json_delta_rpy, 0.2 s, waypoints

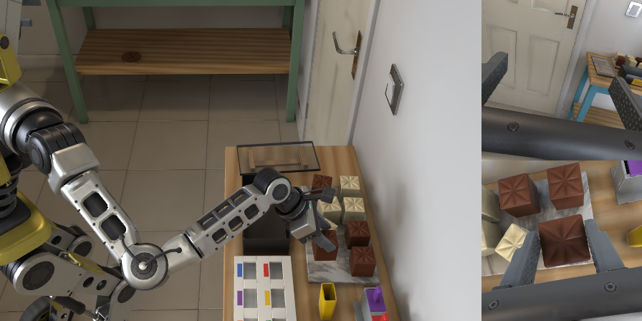R 393 -664 921, 44 -44 -78, -71 -70 0, 49. L 321 337 1141, 74 -67 -7, -67 -74 -1, 110. Base. Camera -260 -1007 1811, 54 50 -68, 68 -73 0

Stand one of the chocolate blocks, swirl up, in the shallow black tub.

{"right": {"position": {"x": 2.9, "y": 39.5, "z": 26.0}, "rotation": {"roll": -0.1, "pitch": 0.0, "yaw": 0.0}, "grip": 0.42}, "left": {"position": {"x": 0.0, "y": 0.2, "z": -0.1}}}
